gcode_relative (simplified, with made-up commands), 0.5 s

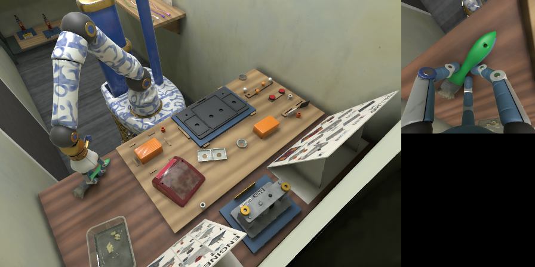R 278 -348 775, -1 1 -100, 89 45 0, 23, tips 0 -27 147, 11 8 147, -15 9 146. Base. Camera 882 -289 1574, -49 37 -79, 63 78 -2

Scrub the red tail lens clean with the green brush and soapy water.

G91 G1 X0.0 Y0.0 Z0.0 A0.0 B0.0 C0.0 S2.0
M100 (index) -3.6 -2.6 0.1
M100 (middle) 6.2 -4.0 0.5
